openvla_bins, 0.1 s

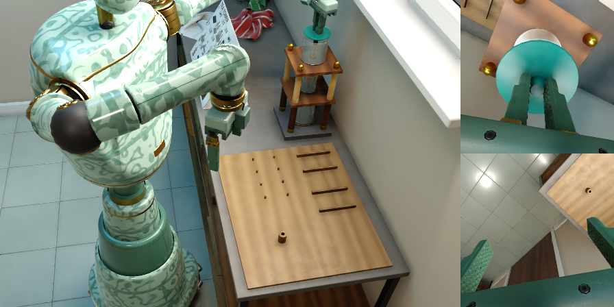R -9 -14 1063, -2 72 70, 40 -63 66, 110. L 301 -428 1706, -2 71 70, -43 -64 64, 17. Base. Camera 1314, 3 -71 -70

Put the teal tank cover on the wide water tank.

128 128 128 128 128 128 255 128 129 129 128 128 128 19 128 128 128
